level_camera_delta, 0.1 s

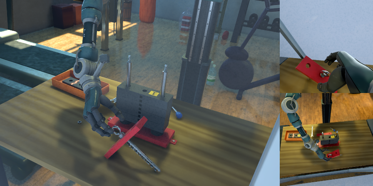R -42 472 627, 74 58 -33, -40 -1 -92, 65, tips 15 7 125, 24 87 125, 6 87 125, -10 40 66, -22 39 60. Base. Camera 1395, 4 49 87, 100 -7 0

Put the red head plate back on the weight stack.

R506518495500501500499t500500500i500500500m500500500r500500501l500500500
